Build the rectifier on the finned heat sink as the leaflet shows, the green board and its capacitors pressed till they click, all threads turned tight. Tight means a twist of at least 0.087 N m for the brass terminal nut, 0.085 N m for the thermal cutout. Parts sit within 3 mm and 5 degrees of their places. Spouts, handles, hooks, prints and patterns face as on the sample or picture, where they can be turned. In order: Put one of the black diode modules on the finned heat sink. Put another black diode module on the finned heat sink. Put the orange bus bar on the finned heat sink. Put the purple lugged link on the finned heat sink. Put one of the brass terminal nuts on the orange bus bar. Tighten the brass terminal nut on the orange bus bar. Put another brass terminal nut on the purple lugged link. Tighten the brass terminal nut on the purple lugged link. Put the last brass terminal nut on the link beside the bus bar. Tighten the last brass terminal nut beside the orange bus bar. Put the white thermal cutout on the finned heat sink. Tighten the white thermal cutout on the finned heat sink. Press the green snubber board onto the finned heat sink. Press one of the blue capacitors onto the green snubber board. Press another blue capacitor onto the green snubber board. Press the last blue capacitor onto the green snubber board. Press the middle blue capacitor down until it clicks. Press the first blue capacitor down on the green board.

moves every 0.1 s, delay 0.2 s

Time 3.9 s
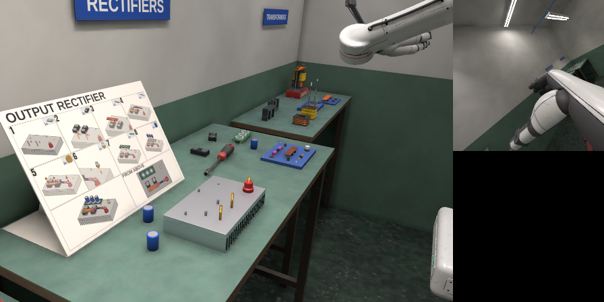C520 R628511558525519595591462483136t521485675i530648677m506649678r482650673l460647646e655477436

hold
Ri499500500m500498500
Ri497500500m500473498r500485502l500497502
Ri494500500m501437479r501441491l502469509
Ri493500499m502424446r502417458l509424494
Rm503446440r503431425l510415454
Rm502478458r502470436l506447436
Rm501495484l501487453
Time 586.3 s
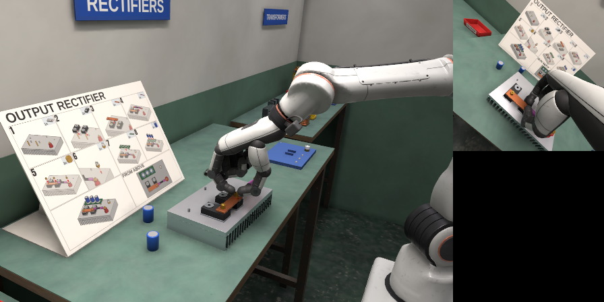C520 R511598443500600499407500536000t524554654i526579657m509563589r486559580l469559573e647530449

R501500500500534499500
R501500500500533499500
R500500500500527499500t501504498i501497498
R500500500500519499500t500500499i500501500
Rt500499500
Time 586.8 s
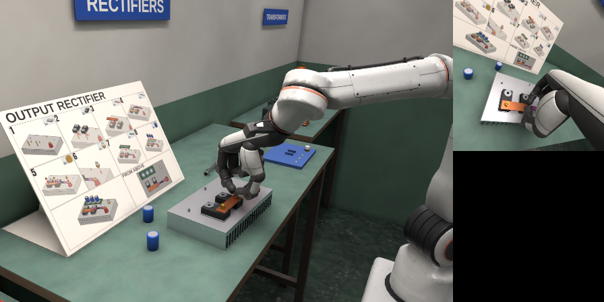C520 R511598443499600499443500582000t524553654i526579657m509564589r486560579l469559573e635529447

R501500500500496499500t500498500i499502500
R501500501500485499500t500497500i499503500
R501499501500476499500t500496500i499503500
R501498501500469500500t500498500i499503500m500499505r500499502l501498503
R501498500500465501500i500502500m500499508r500499505l501497504
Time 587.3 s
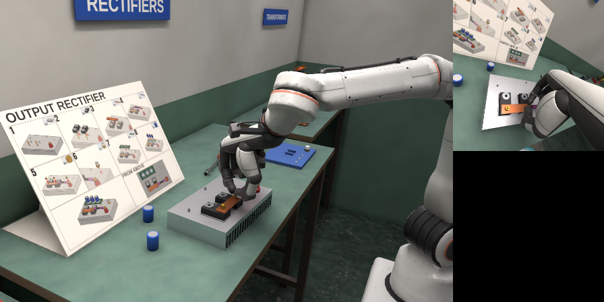C520 R511599443500600500449500586000t524552654i526581657m509564589r486560579l469559573e632529446

R501498501499466501500i500501500m500499508r500496507l501497507
R502499501499469501500m499501506r500498508
R501499501499473501500m499501505r500500506
R501498501499476501500m500500503r500501505l500500502
R500498501499478501500t501498501i500501500m500500503r500500503l500500502
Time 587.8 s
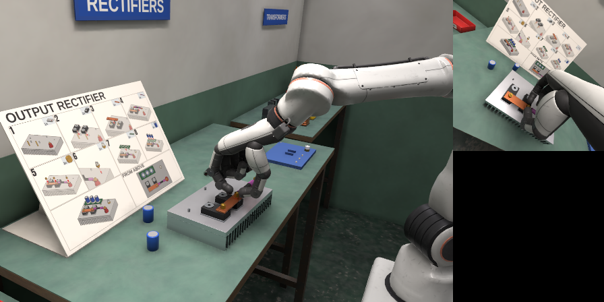C520 R511598443502600500410501543003t524550654i525584657m509563598r486557587l470556579e645530449

R500499500499480501500m500500503r500500503l500500502
R500499500500482501500t500499500r500500502l501500503
R501499501500484501500m500499502
R501499501499488501500m500499502
R501499501499491501500
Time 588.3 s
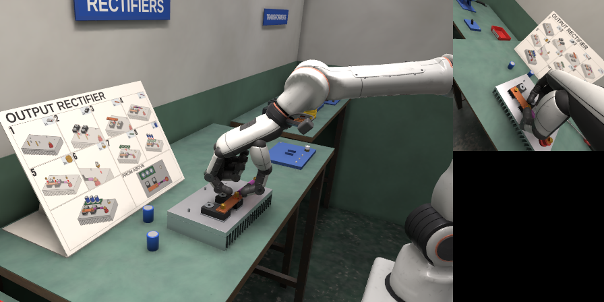C520 R511598443501600501400501503005t525548655i525586657m509563603r486558593l469556583e647530447

R500499501499494500500
hold
hold
hold
Rt500502500i500497500
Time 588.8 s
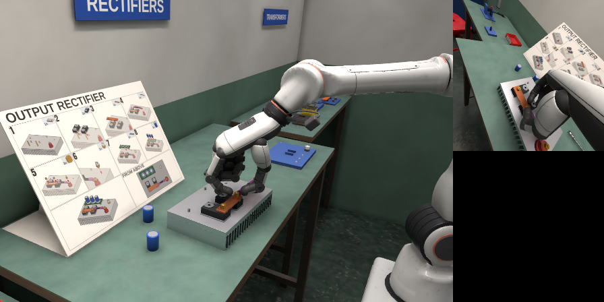C520 R511598443501600500401501488004t524548654i525586657m509562605r486558594l470556584e646530446

R500499500500499500500t500505500i500495500
Ri500495500
R501500500500501500500i501494499
R501500501500504501500t500503500i501494499
R501499501500506501500t500503500i501495500
R501499500500510500500t500500499i500499499
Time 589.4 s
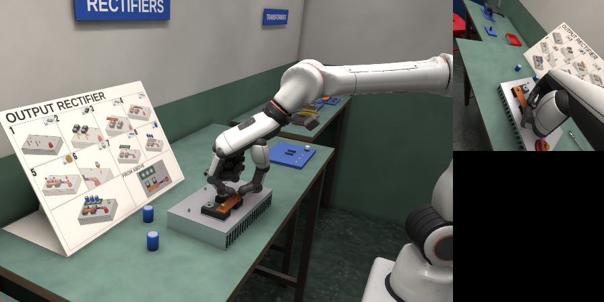C520 R511598443501600500401501489000t524553655i526580657m509562605r486558594l470556584e646530446

R501500500500513500500t500502498i500497498m500500498r500500498l500500499
R501500501500515500500t501505497i501494496m500500495r500500496l501500496
R501499501500518500500t501506497i501493496
R501499501500520500500t501507497i501492496m500500495r499500496l501501496
R501499500500522500500m500500496r499500496l501501496
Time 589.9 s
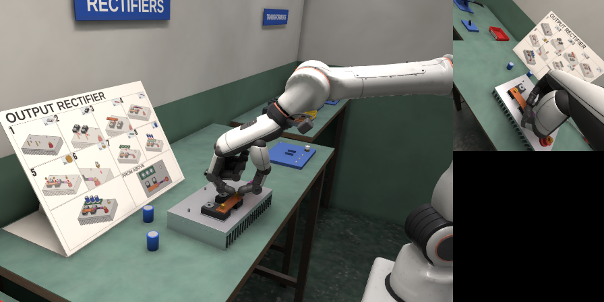C520 R511598443500600500401500512000t524553654i526579657m509562602r486558591l470556582e648530447

R501500500500524500500m500500496r500500496
R501500500500526500500m500500496r500501496l500501497
R501500500500530500500m500500496r500501496l500501497
R501500500500534500500m500500496r500501496l500501497
R501500500500534499500m500500496r500501496l500501497
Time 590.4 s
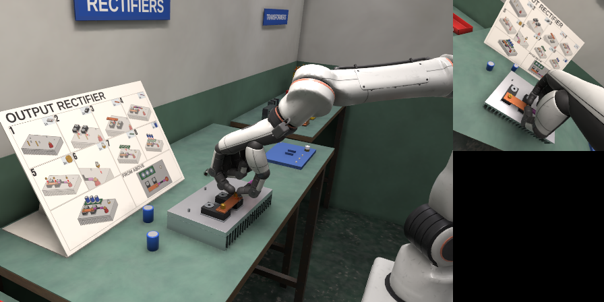C520 R511598443500600499416500554000t524553654i526579657m509562595r486558585l470557576e645530449

R501500500500531499500t501505498i501494497r500501498
R501500500500523499500t500502499i500498499m500500501r500500501l500500501
R501500500500515499500t500499500i500501500m500500503r500499502
R501500500500503499500t500498500i500502500
R501500500500490499500t500497500r500500501
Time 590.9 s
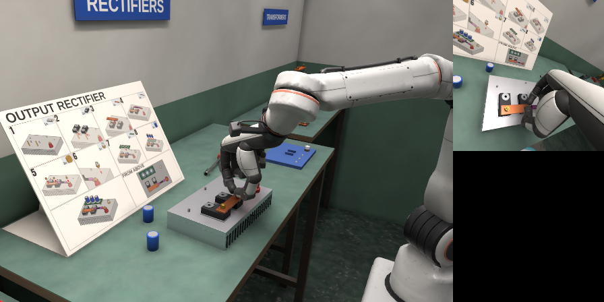C520 R511598443499600500456500590000t524553654i526579657m509562592r486558582l469558574e631529446

R501499501500479499500t500497500i499503500
R501499501500472500500i499504500m500500502r500500502l500499502
R501499501500466500500m500500503r500499503
R501499501500464500500m500500507l500499502
R501499500499468501500m500500507r499499503l500500502
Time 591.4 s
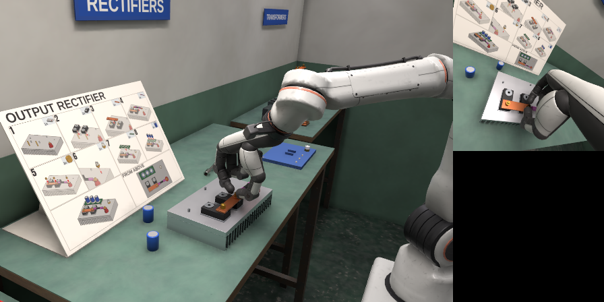C520 R511599443501600500431500572001t524550654i525584657m509562595r486558584l469557576e636529448

R501499500499471501500m499500507r499500503l501500502
R501498501499475501500m499500503r500500503l501500502
R501498502499477502500m500500503r500500503l500500502
R501499501499479502500i500499499r500500503l500500502
R501499501500481501500r500500503l500500502
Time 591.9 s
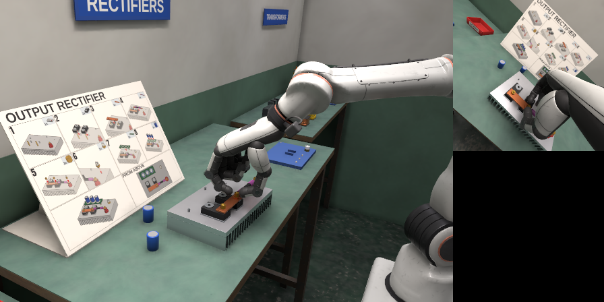C520 R511598443502600500403501525002t524549654i525585657m509561603r486557589l469557579e646530448

R500499501500483500500r500500503l501500502
R500499501499486500500t500502500i500497500l501499504
R500499501499489501500t501505500i501495500
R501499500499493501500
R501499500499497500500t500504500i500495500
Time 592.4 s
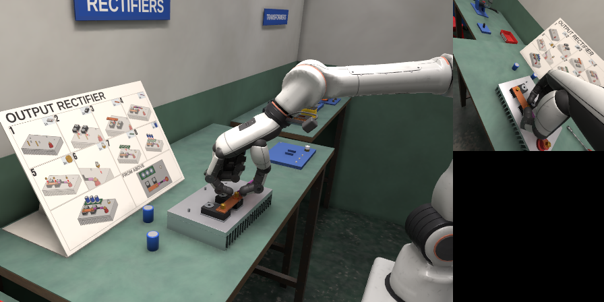C520 R511598443501600501400501493000t524551654i525583657m509561605r486557593l470556583e647530447

Rt500498500i500495500
Rt500499500i500499500
R500500501500500500500t500502498i500498498l500500499
R501500501t501504498i501497497m500500497r500501497l500500497
R501499501500503500500t501504498i501496498m500500496r500500496l501500496
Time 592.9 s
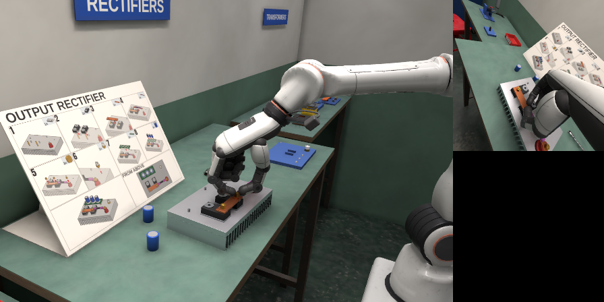C520 R510598443500600500401500489000t524552655i526579657m509561605r486557593l470556585e646530446

R501499501500506500500t501505498m500500495r500500496l501501496
R501499500500509500500t500505498i500495498m500500495r500500496l501501496
R501499500500512501500t500506498m500500496r500500496l500501497
R501500501500516501500i501494497m500500496r500501496l500501497
R501500501500518500500t501507497i501493497m500500496r500501496l500501497
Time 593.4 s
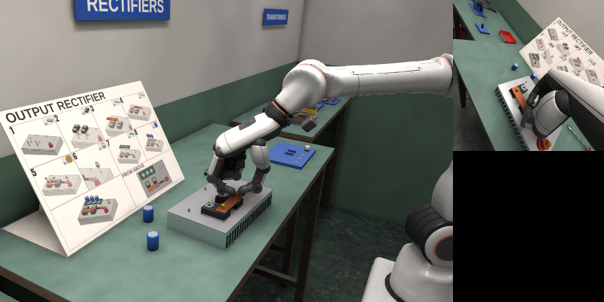C520 R510598443501600500400501499000t524553654i526578657m509562598r486557588l470557579e647530447

R501500501500520500500t501508496i501493496m500500496r500501496l500501497
R501500500500521500500m500500496l500501497
R501500500500523500500m500501497r499501497l500501497
R501500500500527499500
R501500500500531500500m500502498r499502498
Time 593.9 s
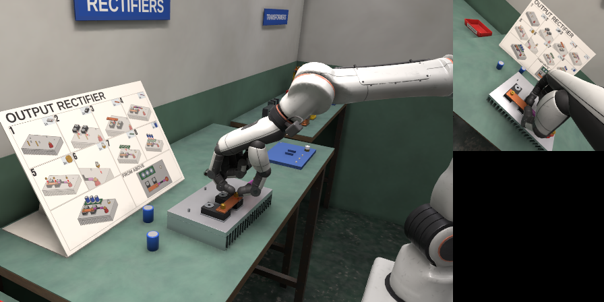C520 R511598443500600500406500535000t524553655i526579657m510562592r486558582l469559574e647530448

R501500500500534500500
R501500500500534499500
R501500500500530499500t501505497i501494497r500501499
R501500500500523499500t500502499i500498499r500501500
R500500500500515499500t500499500i500501500r500499500
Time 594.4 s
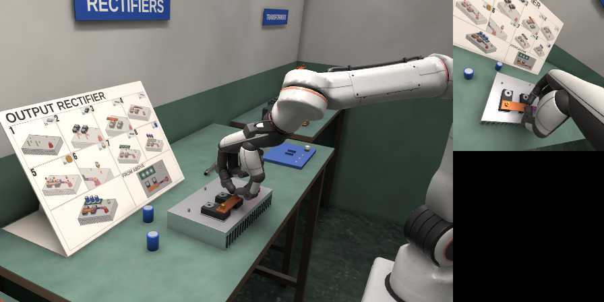C520 R511598443499600500442500582000t524553655i526579657m510564590r485560580l469559572e636529448

R500500500500503499500t500498500i500502500r500499500
R501500500500490499500t500497500
R502499501500479499500t500497500i499504500m500499501r500500501l500500501
R502499501500472500500m500499507r500499503l500499502
R501499501499467500500m499499508r500498508l501497508
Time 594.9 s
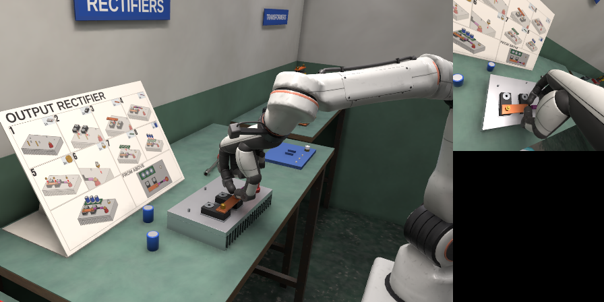C520 R511599443500600500448500586000t524551654i526581657m510564590r486559580l469559572e631529446

R501499501499464501500i500501500m499500509r500499506l501498505
R501498501499467501500m499502505r500499504l502497505
R501498501500471501500m500500503r500500503l501498504
R501498501500475501500m500500503
R501499501499477502500t501498500i500501499m500500503r500500503
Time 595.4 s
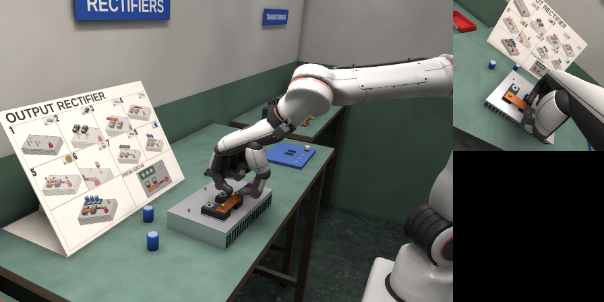C520 R511598443502600500409501542003t524550654i525585657m509563600r486557588l470555580e644529449

R501499501499479502500m500500503r500500503l500501502
R500499501499481501500r500500503
R500498501499483501500m500499502r500500503l500501502
R500499501499486501500m500499502
R501499501500489500500
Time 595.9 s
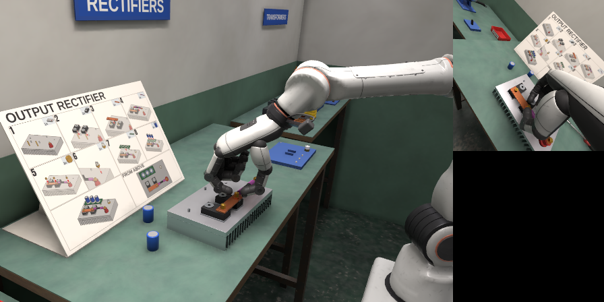C520 R511598443501600500400501504005t525548654i525586656m509563604r486557593l469555584e647530447

R500499501500492500500l501500500
R500499500
hold
hold
R501499501499499500500t500503500i500498500
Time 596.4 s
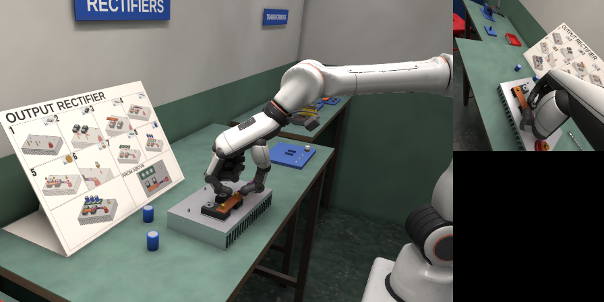C520 R510598443500600501401500488005t525548654i525586656m509561605r486557594l470555585e646530446

Rt500505500i500496500
R501500500500500500500
R501500500500502500500t499503500i500495500
R501499500500504500500t499503500i500495500
R500499501500506500500t500503500
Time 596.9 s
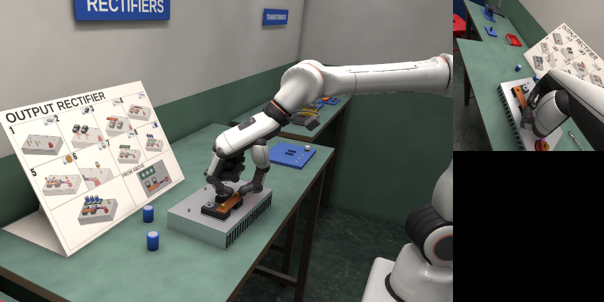C520 R511598443500600500401500488000t525552654i526583656m509561605r486557594l470555585e646530446

R500499500500509500500t500503500i500495500
R501500500500512500500t501499500i501495500
R501500500500516500500t501502498i501498498r500500499l500500499
R501500500500518500500t501505497i501496497m500500496r500500496l500500497
R501500500501520500500t501508496i501494495l501500496
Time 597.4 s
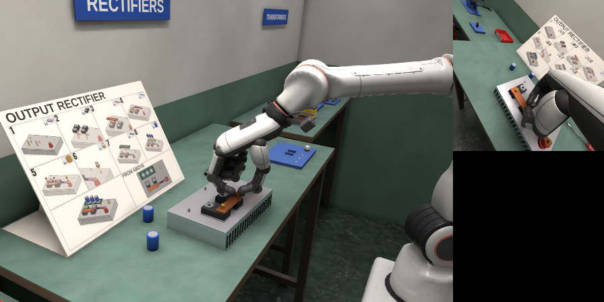C520 R511598443500600499400500505000t524553655i526578658m509561605r486557594l470555585e647530447

R501500500501522500500t501507497i501493496m500500495r500500496l501501496
R501500500500523500500m500500495r500500496l501501496
R501500500500526500500r500500496l501501496
R501500500500531500500m500500496r500501496l500501497
R501500500500533500500i501492496m500500496r500501496l500501497
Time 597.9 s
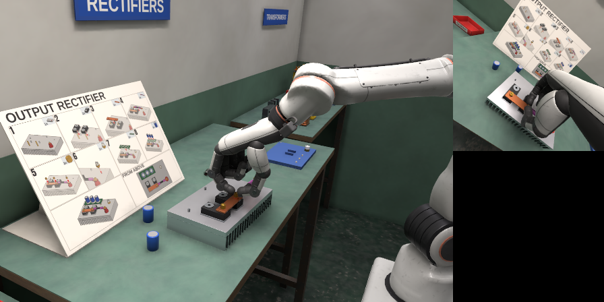C520 R511598443500600499410500544000t524554654i526579657m509562598r486557588l470556579e646530449

R501500500501533499500
R500500500501531499500t501505498i501494497m500500498r500500498l500500498
R500500500500524499500t500502499i500498499m500500501r500500501l500500501
R501500500500515499500t500499500i500501500m500500502r500500502
R501500500500502499500i500502500
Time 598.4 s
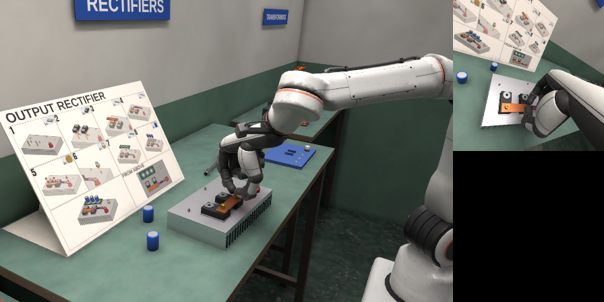C520 R511598443499600500450500587000t524554655i526579657m509562594r487557583l470557575e633529447

R501500500500490499500t500497500i500502500
R501500501500480499500t500497500i500503500
R501499501500472500500t500497500i499503500m500500503r500500503l501498503
R502499501500467500500m500498505r499501505l501497504
R502498501500464500500m500498505r499501505l501498504
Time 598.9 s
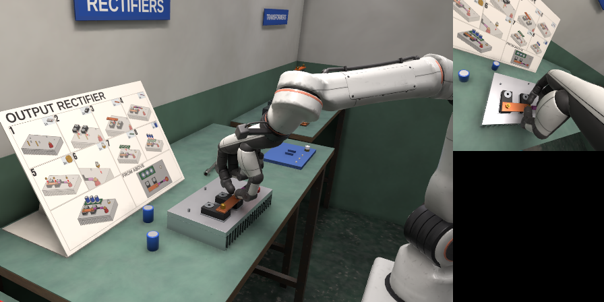C520 R511599443501600500440500580000t524551654i526582657m509562596r487557585l470557577e633529447

R501499501499467501500m500499504r500500503
R501499501499472501500m500500503r500500503l500500502
R501498501499475501500m500501503l500500502
R500498501499477501500r500500503l500500502
R500499501499479501500m499501502r500499502l500500502
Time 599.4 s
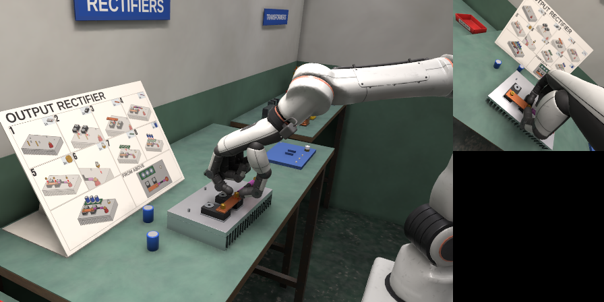C520 R511599443502600501405501533001t524549654i525584657m509560602r486558592l470555582e645530449

R501499501499480501500m499501502l500501502
R501499501499483501500m500501502
R501499501500486501500t501503500i501496499m500501501
R500499500500489501500t501505500i501494499
R500499501499493500500
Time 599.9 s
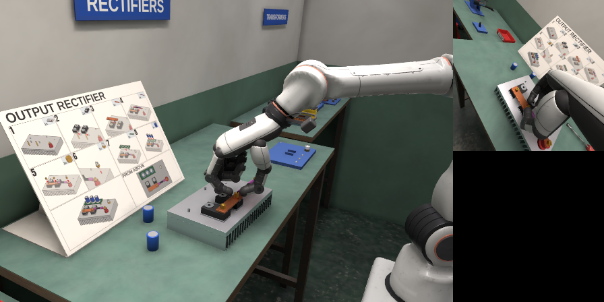C520 R511598443501600500400501497002t524549654i525584657m509561605r486557594l470556585e647530447

R501499501499497500500t500504500i500495500
Rt499498500i500495500
Rt500499500i500499500
Rt500502498i500497498m500501499r500500498l501500499
Rt501504498i501497497m500500496r500500496l501500496
R501500500500502500500t501504499i501496498m500500496r500500496
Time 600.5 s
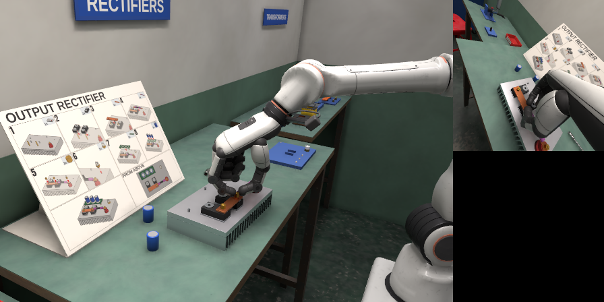C520 R510598443500600500401500488000t524552655i526578657m509561605r486557594l470556585e646530446

R501500500500506500500i501495498m500500495r500500496l500500496
R501500500500510500500t501505498m500500495r500500496l500501496
R501500500500513500500t501506497i501494497m500500496r500500496
R501500500500515500500m500500496r500501496l501501497
R501500500500518500500t501507497i501493497m500500496r500501497l500501497
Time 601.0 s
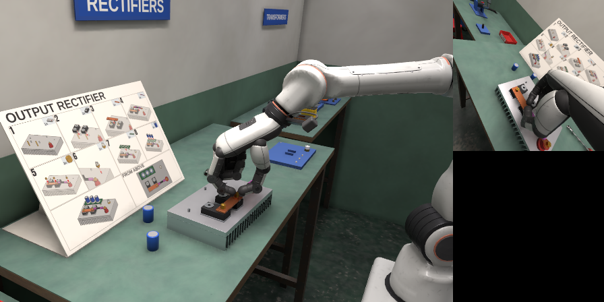C520 R510598443500600500400500499000t524553655i526578657m509562598r486557587l470556579e647530447

R501500500500520500500i501492496m500500496r500501497l500501497
R501500500500521500500t501508496m500501496r499501497l500501497
R501500500500524500500
R501500500500526500500m500501497r499502498l500501498
R501500500500530500500
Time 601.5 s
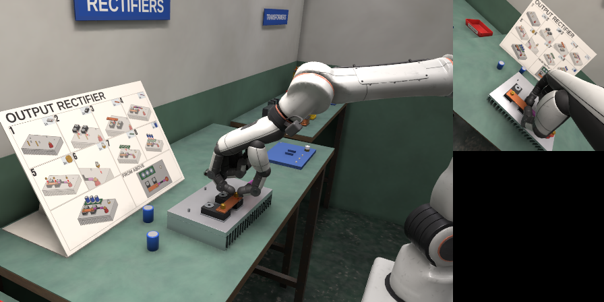C520 R511598443500600499406500534000t524553655i526579657m509562591r486558582l469558574e647530448

R501500500501534500500
R501500500501534499500m500501499r500502498
R501500500500531499500t501506497i501494497m500501500r500501499
R501500500500524499500t500502499i500498499
R501500499500516499500t500499500i500501500m500499501r500499501
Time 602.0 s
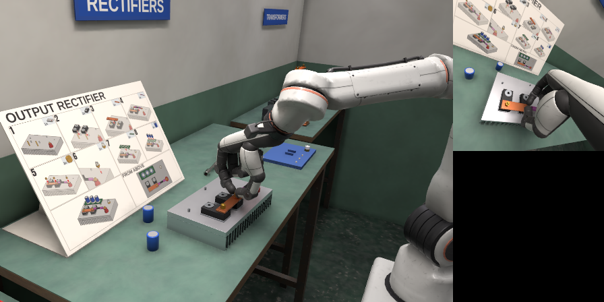C520 R511598443499600500441500581000t524553655i526578657m509564589r486560580l469559573e636529448

R501500499500503499500t500498500m500499500
R501500500500490499500t500497500i500502500
R501500501500479499500t500497500i500502500
R501499501500472500500t500497500i499504500
R502499501500467500500i499504500m500500503r500499502l500499502
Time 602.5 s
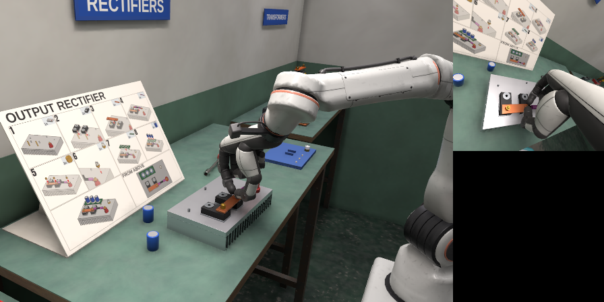C520 R511599443500600500448500585000t524551655i526580657m509563589r486559581l469559573e631529446

R502499501500465501500m500499508r500500505
R501499501499467501500t501500500i500501499m500498510r500499505l501498507
R501498501499471501500m500499510l501499504
R500498501499475501500m500500507r500497505
R500498501499478501500t500499500i500501500m500500503r500497505l500500502
